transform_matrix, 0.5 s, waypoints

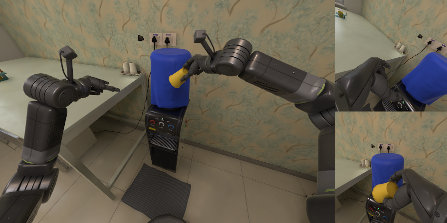R 558 -155 1246, 43 51 -74, 89 -35 28, 46, tips 15 16 124, 24 77 125, 7 77 125, -10 41 62, -21 40 55. L 568 169 1207, 55 -66 -50, -77 -64 0, 56, tips 15 2 124, 15 -95 126, 6 -43 75, -10 -40 66, -21 -39 59. Base. Head -8 38. Camera 87 -15 1430, 77 -11 -63, -14 -99 0
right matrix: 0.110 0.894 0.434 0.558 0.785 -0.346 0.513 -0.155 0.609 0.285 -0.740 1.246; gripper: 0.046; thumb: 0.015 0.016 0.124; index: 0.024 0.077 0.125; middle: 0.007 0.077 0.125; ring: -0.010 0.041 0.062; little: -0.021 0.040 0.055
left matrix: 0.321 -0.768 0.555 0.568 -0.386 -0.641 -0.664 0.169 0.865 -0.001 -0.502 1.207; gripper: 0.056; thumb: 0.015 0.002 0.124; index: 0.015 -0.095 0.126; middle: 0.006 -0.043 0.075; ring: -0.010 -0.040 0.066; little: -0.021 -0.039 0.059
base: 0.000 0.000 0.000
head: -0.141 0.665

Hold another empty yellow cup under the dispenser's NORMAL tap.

right matrix: 0.110 0.894 0.435 0.558 0.786 -0.346 0.512 -0.154 0.608 0.285 -0.741 1.246; gripper: 0.032; thumb: 0.015 0.019 0.124; index: 0.024 0.076 0.125; middle: 0.007 0.076 0.125
left matrix: 0.321 -0.768 0.555 0.568 -0.385 -0.641 -0.664 0.169 0.865 -0.001 -0.501 1.207; gripper: 0.057; index: 0.015 -0.096 0.125; little: -0.022 -0.039 0.059
base: -0.008 -0.028 -0.005
head: -0.139 0.665
